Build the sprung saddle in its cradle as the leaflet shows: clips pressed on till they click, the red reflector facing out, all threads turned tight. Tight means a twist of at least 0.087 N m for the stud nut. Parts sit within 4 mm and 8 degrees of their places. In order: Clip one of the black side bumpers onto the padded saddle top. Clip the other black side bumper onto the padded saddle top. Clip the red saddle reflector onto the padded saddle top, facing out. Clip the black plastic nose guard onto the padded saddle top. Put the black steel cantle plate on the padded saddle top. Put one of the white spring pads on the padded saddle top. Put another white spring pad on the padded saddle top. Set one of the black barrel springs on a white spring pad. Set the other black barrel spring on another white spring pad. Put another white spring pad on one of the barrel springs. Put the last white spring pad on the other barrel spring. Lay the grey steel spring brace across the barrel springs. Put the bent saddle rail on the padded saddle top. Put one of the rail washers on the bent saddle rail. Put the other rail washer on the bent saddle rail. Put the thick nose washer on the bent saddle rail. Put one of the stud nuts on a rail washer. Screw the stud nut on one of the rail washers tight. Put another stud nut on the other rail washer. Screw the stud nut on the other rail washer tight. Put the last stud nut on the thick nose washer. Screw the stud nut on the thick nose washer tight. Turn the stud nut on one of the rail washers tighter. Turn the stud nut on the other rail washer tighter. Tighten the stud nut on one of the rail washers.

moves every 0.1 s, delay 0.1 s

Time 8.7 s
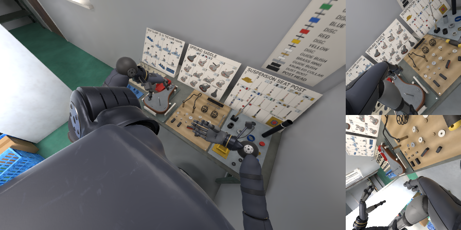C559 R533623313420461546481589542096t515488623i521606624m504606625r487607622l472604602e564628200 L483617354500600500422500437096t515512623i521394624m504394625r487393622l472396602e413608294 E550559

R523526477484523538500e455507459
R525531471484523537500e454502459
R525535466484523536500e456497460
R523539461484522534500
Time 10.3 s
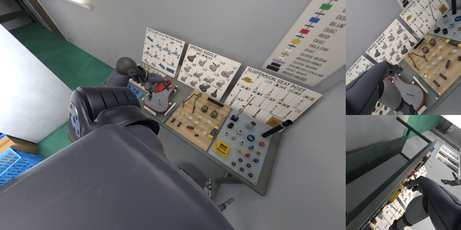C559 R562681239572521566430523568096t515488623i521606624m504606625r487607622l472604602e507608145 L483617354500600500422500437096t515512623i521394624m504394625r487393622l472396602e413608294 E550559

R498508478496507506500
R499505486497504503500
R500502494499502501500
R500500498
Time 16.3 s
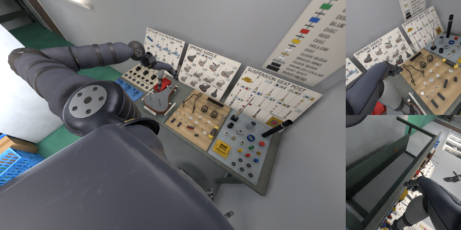C559 R561684230575530559435522573096t515488623i521606624m504606625r487607622l472604602e505605143 L496614369517596476419500442096t515512623i521394624m504394625r487393622l472396602e400555326 E550559

Li495500500m501559464r502562474l505549500
Lm502545454r502556453l507563475
Li498500500m502521464r503533451l505546453
Lm501505484r502508471l503518460
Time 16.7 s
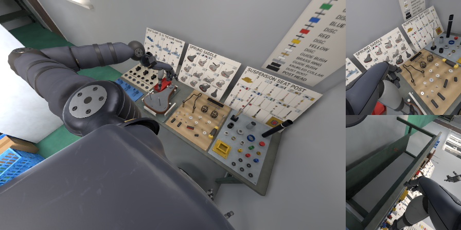C559 R561684230575530559435522573096t515488623i521606624m504606625r487607622l472604602e505605143 L496614369517596476419500442072t515512623i516396624m505454587r490458588l477455593e400555326 E550559

Lm500502493l500501479
Lm500501495l501500496
Lm500500497r500499496l501499496 E493496
E472485
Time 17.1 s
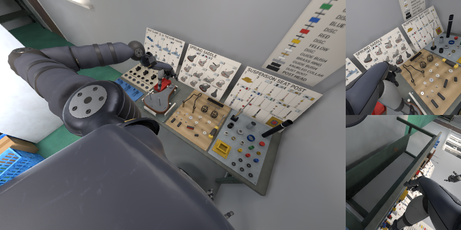C559 R561684230575530559435522573096t515488623i521606624m504606625r487607622l472604602e505605143 L495614369517596476419500442072t515512623i516395624m506457575r490461570l479462562e400555326 E550559

Lr500500498l500500499 E446470
Lr500500499l500500499 E429461
E433463
Ll500499500 E456476
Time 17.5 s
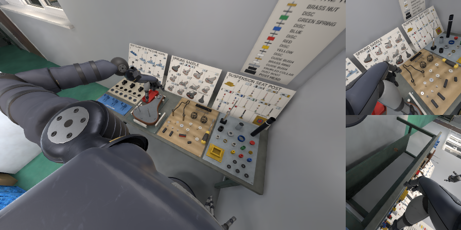C552 R561686241561530574421522557096t515488623i521606624m504606625r487607622l472604602e524607144 L466616363522596481433500426072t515512623i516395624m506456575r490460567l479461560e383557300 E538552

hold
hold
hold
hold
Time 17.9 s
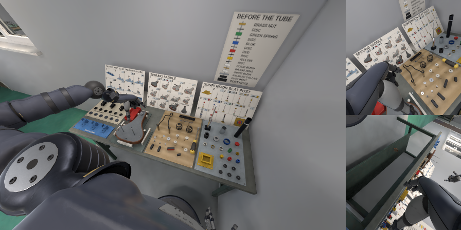C549 R559687247552530580415522548096t515488623i521606624m504606625r487607622l472604602e534609147 L452617358524596483442500419072t515512623i516395624m506456575r490460566l479461560e376558286 E532549

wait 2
R500501500 L500501500
R500505500e501505500 L500505500e500506500
R500512500e501512499 L500513500e500514500
R500520500e501520500 L500520500e500520500
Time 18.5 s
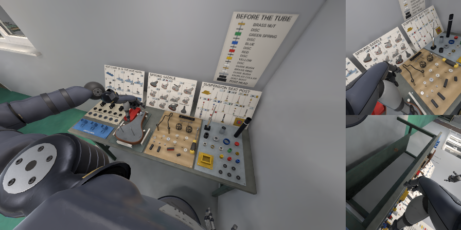C549 R559687247552530580415522548096t515488623i521606624m504606625r487607622l472604602e534609147 L452618358524596483442500419072t515512623i516395624m506456575r490460566l479461560e376559286 E532549

R500526500e499524502 L500525500e500521501
R500526500e499524503 L500526500e500521501
R500522500e500521501 L501523500e500521501
R500519500e500520500 L501519500e500520500
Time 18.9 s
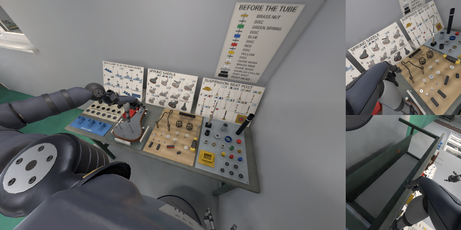C549 R559689247552530580415522548096t515488623i521606624m504606625r487607622l472604602e534610148 L452619358524596483442500419072t515512623i516395624m506456575r490460566l479461560e376559286 E532549

R501520500e500520499 L500519499e500520500
R501521500e500521500 L500520499e500521500
R500521500e500521500 L500521500e500521500
R500518500e501519498 L500518500e500521500
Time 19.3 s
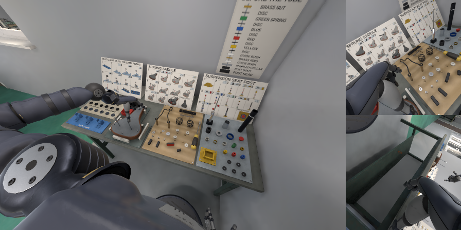C549 R559689247552530580415522548096t515488623i521606624m504606625r487607622l472604602e534608148 L452619357524596483442500419072t515512623i516395624m506456575r490460566l479461560e376557286 E532549

R500513500e502515496 L500513500e500520499
Re501507497
hold
hold
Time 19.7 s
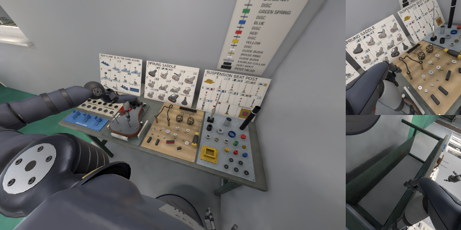C549 R559687247552530580415522547096t515488623i521606624m504606625r487607622l472604602e534609147 L452617358524596483442500419072t515512623i516395624m506456575r490460566l479461560e376559286 E532549

hold
hold
L505503496500499501500t500495501i499504501
L512507491501497503500t500488501i499511501
L518516486502496505500i500511501
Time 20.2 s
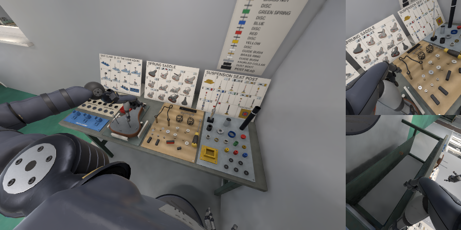C549 R559687247552530580415522548096t515488623i521606624m504606625r487607622l472604602e535609147 L453618356523596483443500418068t515510624i515397625m506456575r490460566l479461560e376558286 E532549

L522524482503495507500t500487500i500513500
R500500500 L525529481504493509500t500487500i500513500
L526530481505492510500t500494500i500502500e510503528
L526533481506491511500t500483500i501516500m500500498r500500498l500500499
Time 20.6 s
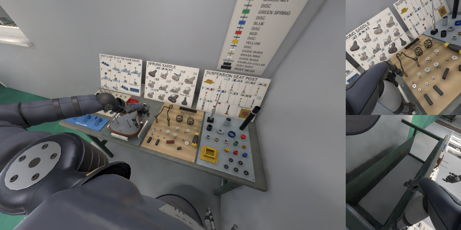C549 R559687247552530580415522548096t515488623i521606624m504606625r487607622l472604602e534609147 L462629349513599490450497413043t515493624i515414625m506456575r490460566l479461560e379557295 E532549

L526536481507490512500t500495500i500505500m500500499r499500500
L526536482507491511500t501483499i501518499m500500498r500500499
L525534484506492509500t500503500i500497500m500500501r500500501e553507566
L521531486504493507500l500500501e548520549
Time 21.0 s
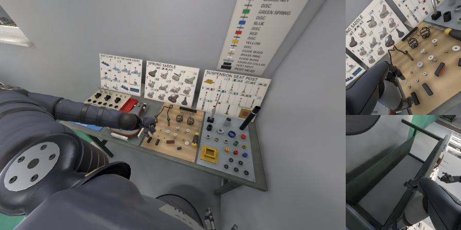C549 R559687247552530580415522548096t515488623i521606624m504606625r487607622l472604602e534609147 L472644341497600500462498408025t516481624i516426625m506456573r490460565l479461559e396557322 E532549

L515525489503495505500e536524530
L508516494e520517514
L503508497501499501500t500501500e508509505
hold
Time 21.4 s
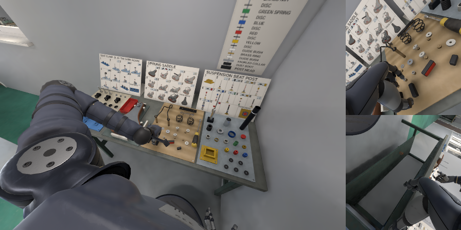C549 R559687247552530580415522547096t515488623i521606624m504606625r487607622l472604602e534609147 L478653337491600503468500405034t515487624i515419625m506456574r490460566l478461560e406564330 E532549

L500500500
hold
L500502500
L499506500
L499511500
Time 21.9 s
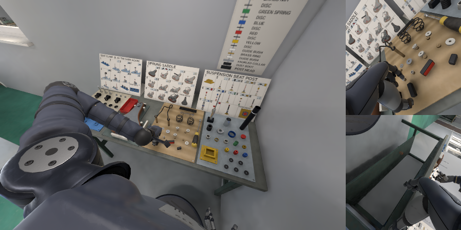C549 R559687247552530580415522548096t515488623i521606624m504606625r487607622l472604602e534609147 L478654337491600503468500405035t515487624i515419625m506456574r490460566l478461560e407565330 E532549

L500513500499501501500
L500513500
L500510500500500500500
L500506500
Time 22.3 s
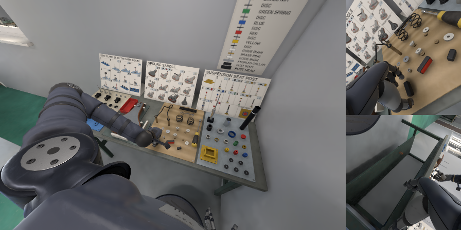C549 R559687247552530580415522548096t515488623i521606624m504606625r487607622l472604602e534609147 L478660337490599503467499405035t515487624i515419625m506456574r490460566l478461560e409567331 E532549

L500503500
hold
hold
Lt500495500i500505500
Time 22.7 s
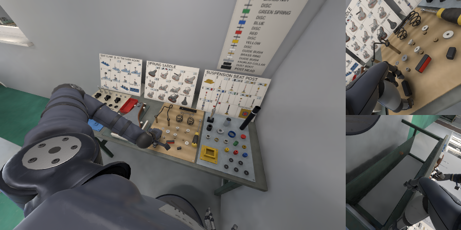C549 R559687247552530580415522548096t515488623i521606624m504606625r487607622l472604602e534609147 L478661337490599503468499405035t515487624i515419625m506456574r490460566l478461560e409568332 E532549

hold
Lt500495500
Lt500496500i500505500
Lt500496500i500505500
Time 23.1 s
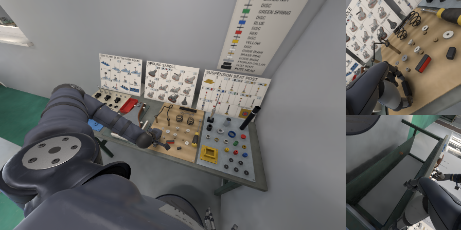C549 R559687247552530580415522548096t515488623i521606624m504606625r487607622l472604602e534609147 L478661337490599503468499405027t515482624i516424625m506456574r490460566l478461560e409568331 E532549

Lt500496500i500505500
Lt500496500i500505500
Lt500497499i500504499
Lt501482496i502518495m500500498r500499498l501500498
Lt503469490i504530489m500500497r500500497
Lt504463486i505535485m500500497l501500497
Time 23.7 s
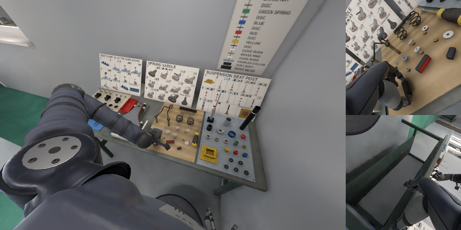C549 R559687247552530580415522548096t515488623i521606624m504606625r487607622l472604602e534609147 L478661337490599503468499405021t515479624i516429625m506456573r490460565l479461559e409568331 E532549

Li505534486m500500497r500500497
Lt504463486i505536485m500500497r500500497l500500497
Lm500500497r500500497
Lt503464486m500500497r500500497l500500498
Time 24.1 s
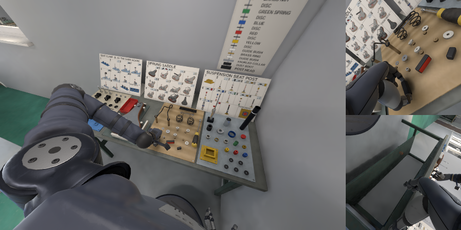C549 R559687247552530580415522548096t515488623i521606624m504606625r487607622l472604602e534609147 L478661337490599503468499405020t516478624i514430625m506456569r490460562l479460556e409568331 E532549

L500498500m500500497r500500497l500499498
L500494500
L499490501m500500497r500499498l500499498
L496488505
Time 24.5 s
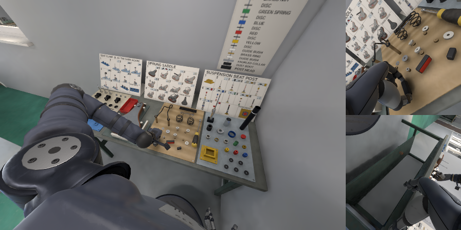C549 R559687247552530580415522548096t515488623i521606624m504606625r487607622l472604602e534609147 L477659337490599503468499405020t516478624i515430625m506456566r491460559l479460553e408567331 E532549

L491486512
L484484520t502464486m500499498r499499498l500499498
L478482527
L473481533
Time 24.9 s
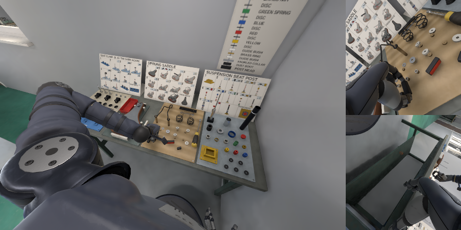C549 R559687247552530580415522547096t515488623i521606624m504606625r487607622l472604602e534609147 L474654342490599503468499405020t516478624i515430625m506456564r490459557l478459552e402563327 E532549

L469480536r500498499
L468479537
L467479536
L465480535
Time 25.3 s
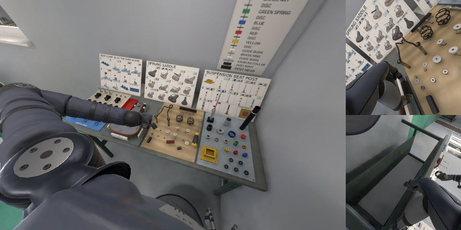C549 R559687247552530580415522548096t515488623i521606624m504606625r487607622l472604602e534609147 L459644359490599502468499405020t515478624i515429625m506455563r490457556l478458551e388556312 E532549

L464480534
L463479531500501501500
L461479528e489499478
L458479524e490501477
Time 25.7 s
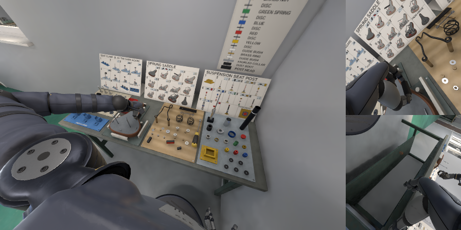C549 R559687247552530580415522548096t515488623i521606624m504606625r487607622l472604602e534609147 L444635373490599502467499406020t514478624i515429625m506455563r490457556l478458551e382554302 E532549

L455479519e489500477
L453481512e490499476
L451485503
L451491492
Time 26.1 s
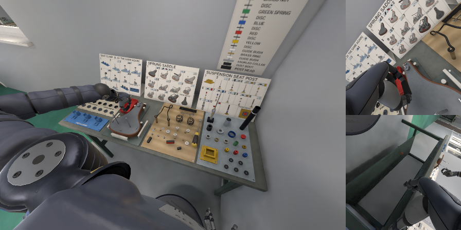C549 R559687247552530580415522547096t515488623i521606624m504606625r487607622l472604602e534609147 L424627380490599502467499406020t514478624i515429625m506455563r490457556l478458551e377554291 E532549

L454501483
L460516478500501501500
L469527479e495499481
L481534485e498503494
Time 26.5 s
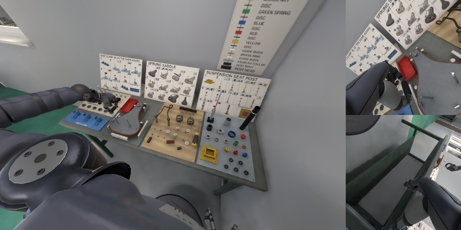C549 R559687248552530580415522548096t515488623i521606624m504606625r487607622l472604602e534609147 L406630373489599503466499406020t514478624i515430625m506455563r490457556l478458551e375553280 E532549

L491533492e500504504
L496527497
L499517499
L500507499
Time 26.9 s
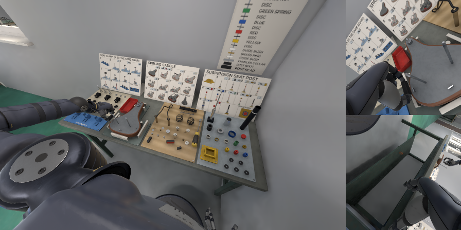C549 R559686247552530580415522547096t515488623i521606624m504606625r487607622l472604602e535608146 L402642370489599502466499406020t514478624i515430625m506455563r490457556l478458551e375553282 E532549

L500502499
hold
hold
L501503500501498499500
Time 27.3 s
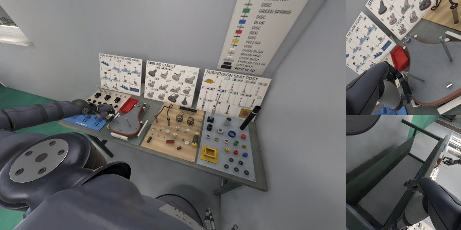C549 R559686247552530580415522547096t515488623i521606624m504606625r487607622l472604602e535608146 L402643370489599503466499406020t514478624i515430625m506455563r490457556l478458551e375553283 E532549

L501507500502497499500
L501508499
L501508499
L500508500
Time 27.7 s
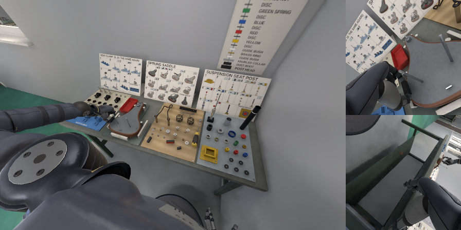C549 R559686247552530580415522548096t515488623i521606624m504606625r487607622l472604602e535608146 L402646370490599504468501405020t514478624i515430625m506455563r490457556l478458551e375555283 E532549

L500507501
L500508500
L500508500
L500508499
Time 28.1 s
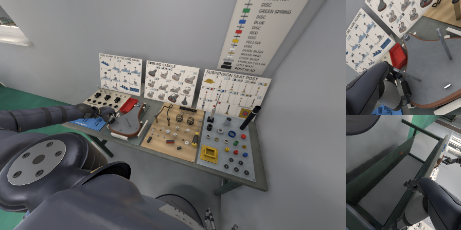C549 R559686247552530580415522548096t515488623i521606624m504606625r487607622l472604602e535608146 L402649370490599504468501405020t513478624i515430625m506455563r490457556l478458551e375555284 E532549

L500510499
L500510500
L499509500
hold
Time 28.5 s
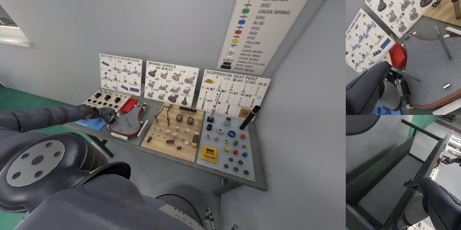C549 R559687248552530580415522548096t515488623i521606624m504606625r487607622l472604602e534608147 L402650371490599505469502405020t512478624i514430625m506455563r490457556l478458551e375556286 E532549

hold
L499504499
L499500499t505471492i505527491
Lt501490498i501510498
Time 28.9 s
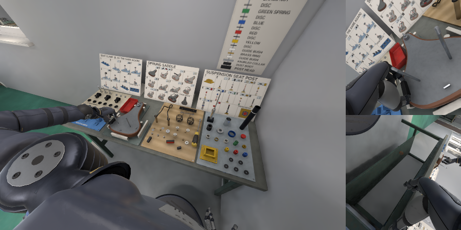C549 R559686248552530580415522548096t515488623i521606624m504606625r487607622l472604602e534608147 L402649370490599505469501405020t512478624i514430625m506455563r490457556l478458551e375555285 E532549

L500501499t499501500i499500500
Lt499502500i499498500
Lt499503500i500497500
Lt500504500i500497500
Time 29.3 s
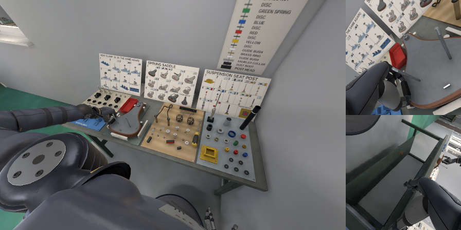C549 R559686247552530580415522548096t515488623i521606624m504606625r487607622l472604602e534608147 L402649370490599504469501405024t512480624i514428625m506455563r490457556l478458551e375555285 E532549

L500500500t502507500i501492500m500501505r500502504l500502504
Lt503505500i501494500m500501506l500501503
Li501497500m500500507r500502507l501502506
Lt501500500m500500506
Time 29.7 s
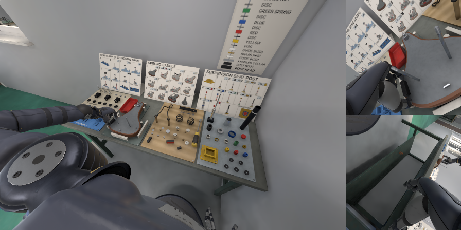C549 R559686247552530580415522548096t515488623i521606624m504606625r487607622l472604602e535608146 L402650370490599504468501405033t514486624i515420625m506456568r490459559l478460554e376555285 E532549

L500499500m500500505r500500504l500500503
L500493500t501499500r500500502l500500502
L500486500m500500502r500500503l500500503
L502477499t501494500i500505500r500500502l501501501e497495487
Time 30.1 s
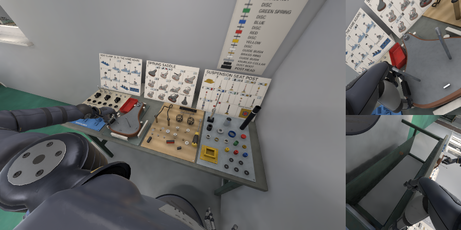C549 R559686247552530580415522547096t515488623i521606624m504606625r487607622l472604602e535608146 L402648370490599504469500405032t515486624i515421625m506456573r490459564l478460558e375554283 E532549

L506470499500500501500t500499500i500500501l501500501e497497486
L518466496501501502500t500493500i500507500m500500499e497498485
L532468493501502503500t500502500i500498500m500500501e498502488
L543476490501502504500e499505496
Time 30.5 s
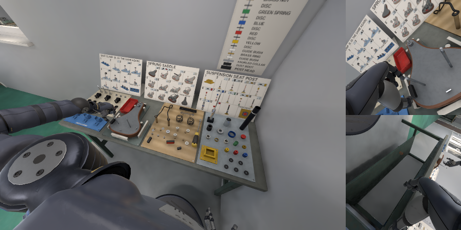C549 R559687247552530580415522548096t515488623i521606624m504606625r487607622l472604602e534609147 L407636369488599505468501405026t515482624i515425625m506456573r490459566l479461559e374554277 E532549

L549485487501501504500m500500501e501508505
L551495483501502504500
L551501481502502505500
L551506478502502505500
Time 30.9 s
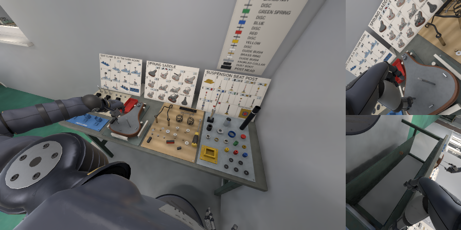C549 R559687247552530580415522548096t515488623i521606624m504606625r487607622l472604602e534609147 L425630363483598507466501406030t515485624i515422625m506456575r490459566l479461559e374557280 E532549

L550509477501502504500
L547514476501502504500
L544518475501502505500e524494559
L542523475501502505500
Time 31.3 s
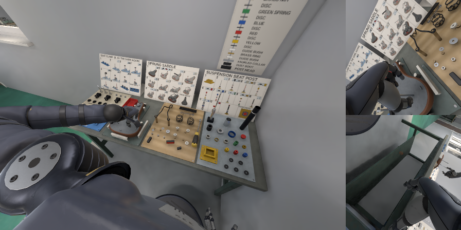C549 R559687247552530580415522548096t515488623i521606624m504606625r487607622l472604602e534609147 L448635352475596511462501407031t515485624i515422625m506456575r490459566l479461559e382556302 E532549

L540528476501502504500
L532530480501501503500e541516551
L522530485501501502500e534522534
L513526491
